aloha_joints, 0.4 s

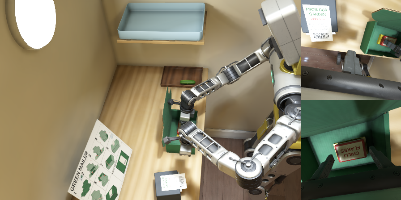R joints 43 2 -50 73 26 -95 47, 497 -14 71, 16 0 -99, -2 -100 0, 90. L joints 89 57 -98 102 91 -70 45, 463 233 196, 10 -18 -98, -2 -98 18, 0. Torso joints 456. Base. Camera 374 1007 1421, 18 -65 -74, -98 -15 -11
[1.551, 0.991, -1.708, 1.788, 1.581, -1.223, 0.778, 0.00, 0.745, 0.034, -0.873, 1.279, 0.455, -1.650, 0.827, 0.81, 0.456, 0.000, 0.000, 0.000]

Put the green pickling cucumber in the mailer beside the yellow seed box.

[1.550, 0.991, -1.708, 1.788, 1.580, -1.222, 0.778, 0.00, 0.706, 0.238, -0.781, 1.577, 0.532, -1.790, 0.785, 0.43, 0.457, 0.000, 0.000, 0.000]
